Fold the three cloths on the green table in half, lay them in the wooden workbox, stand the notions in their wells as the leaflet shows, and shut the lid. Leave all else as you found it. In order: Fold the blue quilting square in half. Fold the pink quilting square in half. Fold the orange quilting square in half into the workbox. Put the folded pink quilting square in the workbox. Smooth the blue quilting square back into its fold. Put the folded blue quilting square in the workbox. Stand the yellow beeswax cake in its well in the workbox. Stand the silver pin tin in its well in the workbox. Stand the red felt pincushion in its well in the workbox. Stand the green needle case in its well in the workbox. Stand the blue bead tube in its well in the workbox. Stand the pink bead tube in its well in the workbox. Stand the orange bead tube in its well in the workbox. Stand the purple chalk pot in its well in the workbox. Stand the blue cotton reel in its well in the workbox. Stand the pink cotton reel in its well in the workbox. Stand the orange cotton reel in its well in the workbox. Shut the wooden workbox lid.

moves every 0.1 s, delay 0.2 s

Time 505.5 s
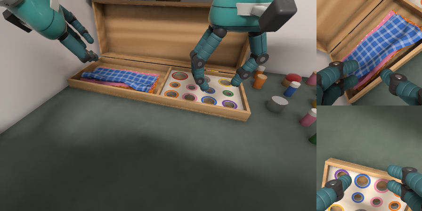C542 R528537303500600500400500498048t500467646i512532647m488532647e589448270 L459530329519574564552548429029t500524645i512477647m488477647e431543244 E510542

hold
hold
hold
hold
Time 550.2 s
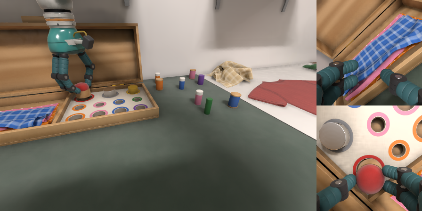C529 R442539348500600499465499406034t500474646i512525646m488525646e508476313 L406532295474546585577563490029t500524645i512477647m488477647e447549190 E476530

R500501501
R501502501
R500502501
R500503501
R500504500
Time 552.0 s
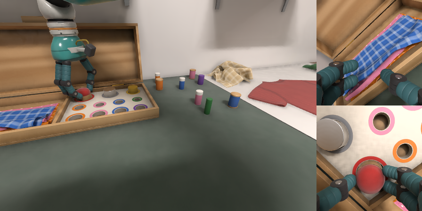C529 R442543349500600500465500406034t500474646i512525646m488525646e507478312 L406532295474546585577563490029t500524645i512477647m488477647e447549190 E476530

Rt500499500i500501500m500501500
Rt500498500i500502500m500502500
Rt500497500i500503500m500503500
hold
hold
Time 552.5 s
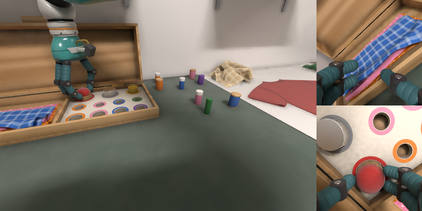C529 R442543349500600500465500406037t500473646i512526646m488526647e507478312 L406532295474546585577563490029t500524645i512477647m488477647e447549190 E476530

hold
hold
hold
R500497500
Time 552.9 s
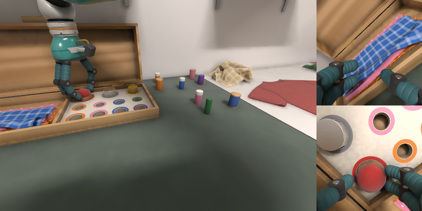C529 R442543349500600500465500406041t500471646i512529646m488528647e507478312 L406532295474546585577563490029t500524645i512477647m488477647e447549190 E476530

R500493500
R500489500t500499500i500499500
R501488499i500499500
R503488497500501500500i500500501
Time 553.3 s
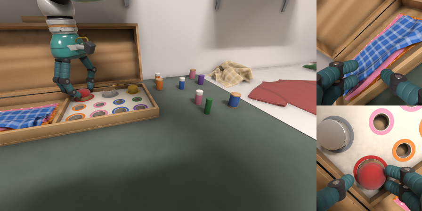C529 R443541349500600500465500406041t500471646i512529646m488529647e507478313 L406532295474546585577563490029t500524645i512477647m488477647e447549190 E476530

R508490495500502500500i500501500
R514494492500504500500e528501517
R521498489500506501500
R526500485500508501500
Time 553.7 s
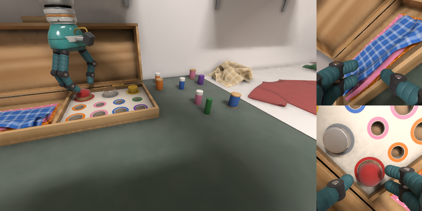C529 R445537347500600500463500407042t500470646i512529647m488529647e512477316 L406532295474546585577563490029t500524645i512477647m488477647e447549190 E476530

R527499484500508501500
R529500484500508500500
R533500486500508500500
R537499490500508501500
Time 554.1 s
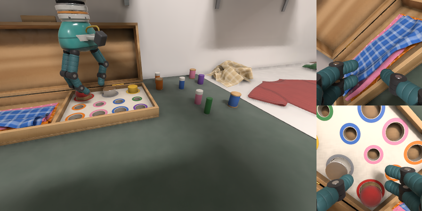C529 R456536341498600501453500412042t500470646i512529646m488529647e527479324 L405531295474546585577563490029t500524645i512477647m488477647e446549190 E476530

R539497493500508501500
R541497494500508501500
R543497494500508500500
R545498494500508500500
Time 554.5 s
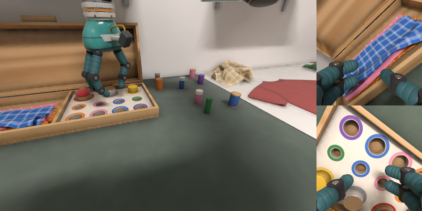C529 R472535337497600502442500418042t500470646i512529646m488529647e545482328 L406532295474546585577563490029t500524645i512477647m488477647e446549190 E476530

R545497494500508501500
R544497494500508501500
R543497495500508500500
R542497497500508500500
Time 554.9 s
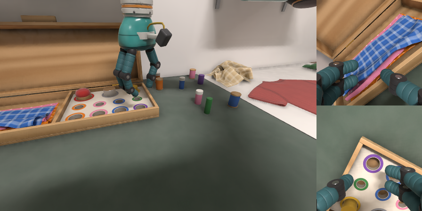C529 R491533334496600504433500426042t500470646i512529646m488529647e565482328 L406532295474546585577563490029t500524645i512477647m488477647e446549190 E476530

R541497499500508500500e541488490
R539497499500508500500
R537496499500507500500
R534497499500507500500
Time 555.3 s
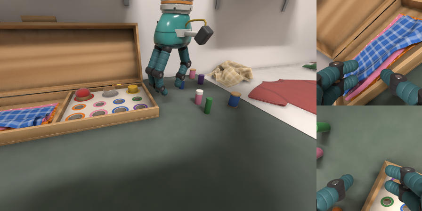C529 R509532333496600505424500435042t500470646i512529646m488529647e583479324 L405532295474546585577563490029t500524645i512477647m488477647e446549190 E476530

R532497500500506500500
R530498500500505500500
R528499501500504500500
R525500501500504500500
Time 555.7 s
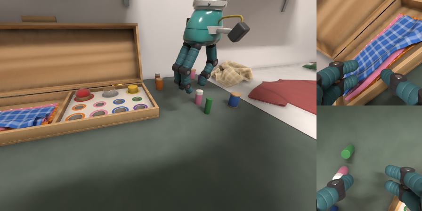C529 R523531333496600506418500442042t500470646i512529646m488529647e598474318 L406532295474546585577563490029t500524645i512477647m488477647e446549190 E476530

R521500501500503500500
R512499501
hold
R500500500
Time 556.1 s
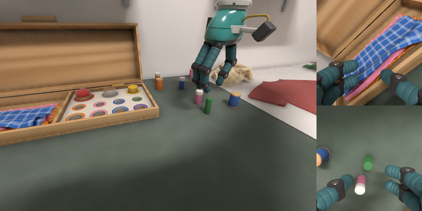C529 R533531333496600506416500446042t500470646i512529646m488529647e607468312 L406532295474546585577563490029t500524645i512477647m488477647e446549190 E476530

hold
R500501500t500505499i500496500m500496500
R501502500t500506499m500495500
R501504500i500496500m500495500
R501506500t500505500i500496500m500495500
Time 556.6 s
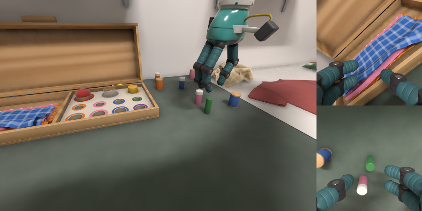C529 R533531333496600506416500446038t500472646i512528646m488527647e608468312 L406532295474546585577563490029t500524645i512477647m488477647e446549190 E476530

R500507500t500504500i500496500m500496500
R500508500i500496500m500497500
R501509500i500499500
R501510500t500505499i500497499m500496499
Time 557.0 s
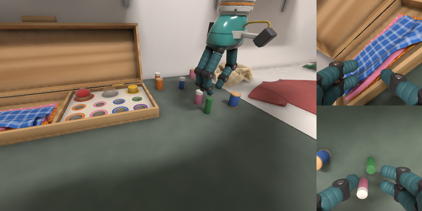C529 R534533333496600506416500446027t500478645i512523646m488521646e608469312 L406532295474546585577563490029t500524645i512477647m488477647e446549190 E476530

R500510500t500501500i500499500m500499500
R500510500t500503499i500497499m500497499
R500509500t500498501i500499501m500501501
R500508500
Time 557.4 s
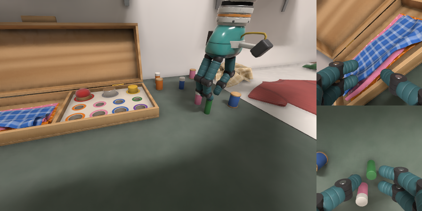C529 R534537333496600506416500446022t500481645i512521646m488519646e608471312 L406532295474546585577563490029t500524645i512477647m488477647e446549190 E476530

R500507500
R500506500
R500505500
hold
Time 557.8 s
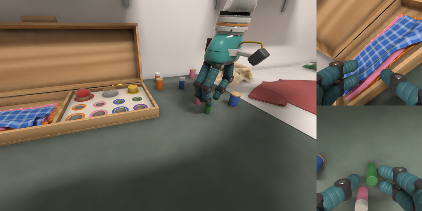C529 R534541333496600506416500446024t500479646i512520647m488520647e608472312 L406532295474546585577563490029t500524645i512477647m488477647e446549190 E476530

R500501500
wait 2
Rt500505500i500495500m500494500
hold
Rt500506500i500495500m500494500
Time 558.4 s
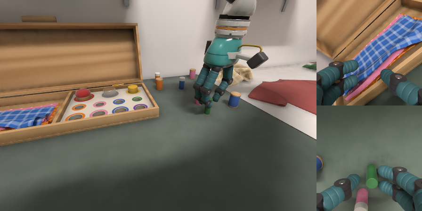C529 R534542333496600506416500446024t500479646i512520647m488520647e608473312 L406532295474546585577563490029t500524645i512477647m488477647e446549190 E476530

Rt500506500i500494500m500494500
Rt500505500i500495500m500494500
Rt500506500i500494500m500494500
Rt500500499i500494500m500499499
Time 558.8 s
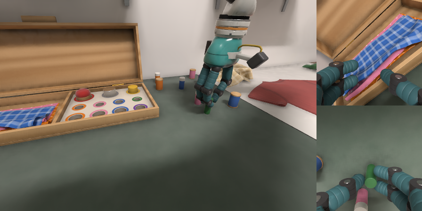C529 R534542333496600506416500446010t500486646i512513647m488513647e608473312 L406532295474546585577563490029t500524645i512477647m488477647e446549190 E476530

Rt500502499i500499499m500496498
Rt500506497i500497498m500493497
Ri500499498m500494498
Ri500498499
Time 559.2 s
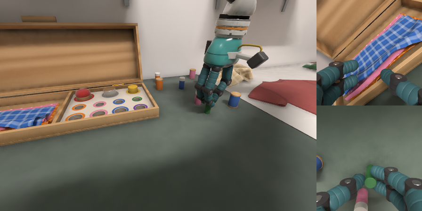C529 R534542333496600506416500446008t500486646i512510647m488512647e608473312 L406532295474546585577563490029t500524645i512477647m488477647e446549190 E476530

Rt500506498
hold
hold
hold
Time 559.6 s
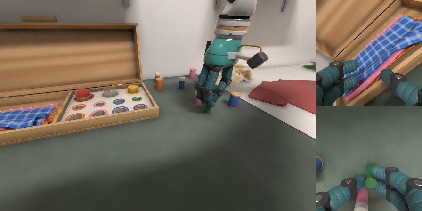C529 R534542333496600506416500446007t500488646i512510646m488512647e608473312 L406532295474546585577563490029t500524645i512477647m488477647e446549190 E476530

Ri500497499
Rm500494498
hold
Rt500506498
hold
Rm500493498
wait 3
R500493500i500496499
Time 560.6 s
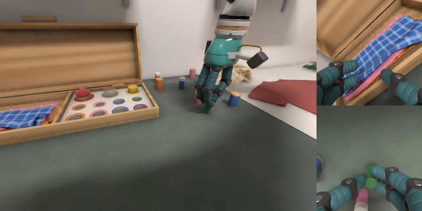C529 R534542333496600506416500446006t500488646i512510646m488512648e608473312 L406532295474546585577563490029t500524645i512477647m488477647e446549190 E476530

R500487500t500507498m500493497
R499483500
R498483500i500497499
R493485500
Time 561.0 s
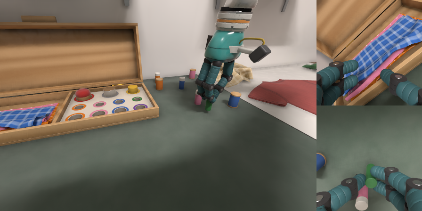C529 R534538333496600506416500446006t500488646i512510647m488512648e608472311 L406532295474546585577563490029t500524645i512477647m488477647e446549190 E476530

R486488500
R478493500499499500500
R473496500500498500500
R471497500500498500500
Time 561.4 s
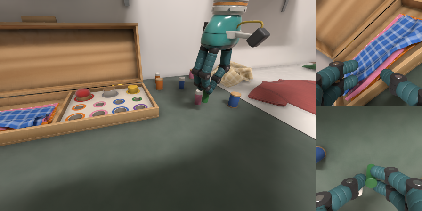C529 R530532333496600506416500446006t500488646i512510647m488512648e606471313 L405532295474546585577563490029t500524645i512477647m488477647e446549190 E476530

R471497501500498500500e473508515
R469499501500498500500e472508514
R467500502e469509513
R467501502500499500500
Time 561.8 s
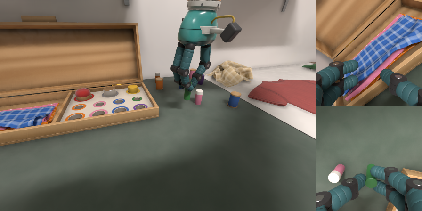C529 R517531334496600505418500443006t500488646i512510647m488512648e595475320 L406532295474546585577563490029t500524645i512477647m488477647e446549190 E476530

R468501503500498500500
R469501503501498500500
R470501504501498500500
R472503507
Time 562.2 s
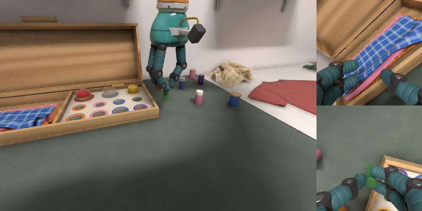C529 R503532335496600505419500442006t500488646i512510647m488512648e581479325 L406532295474546585577563490029t500524645i512477647m488477647e447549190 E476530

R474503510500499500500
R476503510
R479503510500499501500
R484505512
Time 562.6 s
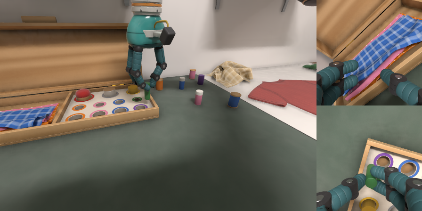C529 R492533338496600505420500440006t500488646i512510647m488512648e569481327 L406532295474546585577563490029t500524645i512477647m488477647e447549190 E476530

R489506513
R493506513
R495505512501500500500
R497503508
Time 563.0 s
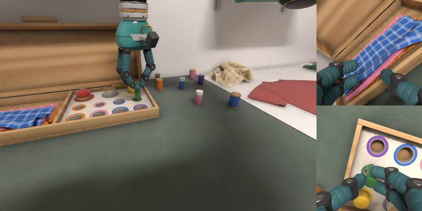C529 R485535343496600505420500440006t500488646i512510647m488512648e562482328 L406532295474546585577563490029t500524645i512477647m488477647e447549190 E476530

hold
hold
R500500500
hold
R500501500
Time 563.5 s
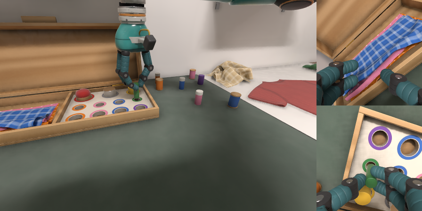C529 R484536346496600506420500440006t500488646i512510647m488512648e560483328 L406532295474546585577563490029t500524645i512477647m488477647e447549190 E476530

R500502500
R500504500
R501505500
R501505500
R500505500
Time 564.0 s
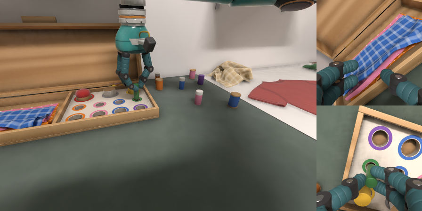C529 R484537346496600506420500440006t500488646i512510647m488512648e560483328 L406532295474546585577563490029t500524645i512477647m488477647e447549190 E476530

R500505500
R500505500
R500504500
R500504500
